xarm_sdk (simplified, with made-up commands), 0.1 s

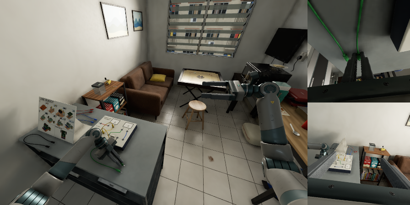R 647 -343 472, 46 88 -16, 89 -46 2, 128. L 518 174 22, -30 -49 -82, 86 -51 0, 11. Base. Camera 143 -10 768, 81 -8 -59, -10 -99 0
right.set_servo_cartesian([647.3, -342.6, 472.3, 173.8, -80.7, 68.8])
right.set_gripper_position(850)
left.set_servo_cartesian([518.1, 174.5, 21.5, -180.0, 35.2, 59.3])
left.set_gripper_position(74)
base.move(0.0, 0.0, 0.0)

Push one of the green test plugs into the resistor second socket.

right.set_servo_cartesian([647.0, -342.6, 472.6, 173.2, -80.7, 69.4])
left.set_servo_cartesian([518.3, 174.4, 59.4, -182.5, 32.7, 57.3])
left.set_gripper_position(1)
